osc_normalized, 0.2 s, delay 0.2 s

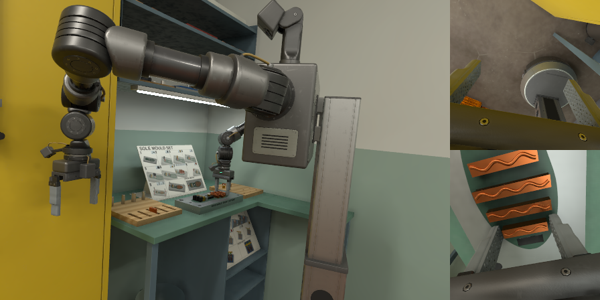R 413 -502 50, 0 0 -100, 96 -28 0, 62. L 519 362 170, 0 0 -100, 0 -100 0, 110. Base. Camera -79 934 409, 32 -94 -9, -94 -33 8

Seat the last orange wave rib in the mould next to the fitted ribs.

[0.020, 0.060, 0.080, 0.000, 0.000, 0.000, -0.13, 0.000, 0.000, 0.000, 0.000, 0.000, 0.000, -1.00, 0.000, 0.000, 0.000]
